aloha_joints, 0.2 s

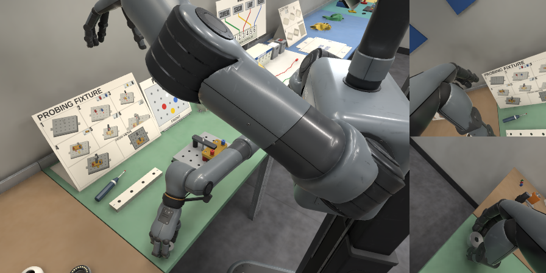R joints 22 12 -57 97 33 -61 -14, 419 134 20, 0 1 -100, 22 97 1, 30, tips 17 25 123, 26 71 125, 6 72 124, -13 40 66. L joints 120 34 -80 61 -91 83 -126, 601 -83 533, 0 0 -100, -100 0 0, 96, tips 17 13 122, 29 -106 123, 6 -107 125, -18 -107 121. Torso joints 744. Base. Camera 253 535 783, 14 -77 -63, -97 -22 4
[2.092, 0.599, -1.396, 1.073, -1.582, 1.456, -2.207, 1.00, 0.017, 0.013, 0.122, 0.029, -0.106, 0.123, 0.006, -0.107, 0.125, -0.018, -0.107, 0.121, 0.379, 0.211, -0.998, 1.700, 0.580, -1.063, -0.246, 0.31, 0.017, 0.025, 0.123, 0.026, 0.071, 0.125, 0.006, 0.072, 0.124, -0.013, 0.040, 0.066, 0.744, 0.000, 0.000, 0.000]

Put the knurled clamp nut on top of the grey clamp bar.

[2.092, 0.598, -1.396, 1.073, -1.582, 1.456, -2.206, 1.00, 0.017, 0.013, 0.122, 0.029, -0.106, 0.123, 0.006, -0.107, 0.125, -0.018, -0.107, 0.121, 0.379, 0.211, -0.998, 1.701, 0.579, -1.063, -0.246, 0.26, 0.016, 0.020, 0.123, 0.025, 0.060, 0.125, 0.006, 0.061, 0.124, -0.013, 0.040, 0.066, 0.744, 0.000, 0.000, 0.000]
